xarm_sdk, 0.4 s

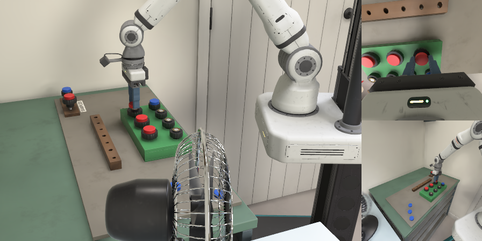R 584 41 100, 1 0 -100, 37 -93 0, 35. Camera 423 1285 658, 1 -89 -45, -100 -1 1
arm.set_servo_cartesian([584.0, 41.0, 100.0, 179.8, -0.4, 21.8])
arm.set_gripper_position(268)

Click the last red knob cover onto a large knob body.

arm.set_servo_cartesian([583.7, 41.0, 97.4, 179.9, -0.5, 21.8])
arm.set_gripper_position(175)
